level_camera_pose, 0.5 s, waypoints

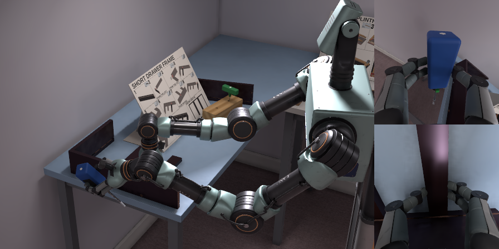R -122 1254 1720, 3 100 1, 88 -2 -47, 35, tips 0 -26 144, 12 26 146, -12 27 146. L -288 1063 1469, -78 49 40, 14 -49 86, 35, tips 0 29 146, 12 -23 144, -12 -23 144. Base. Camera 1270, 0 51 86, 100 0 0
R470814680503600501588498453035t500500500i500500500m500500500 L428766617422549540514451586035t500500500i500500500m500500500 B500500500

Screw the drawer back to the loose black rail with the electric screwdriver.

R470814680503600501588498453051t500490501i500507500m500507500 L428766617422549540514451586020t500460482i500532484m500533483
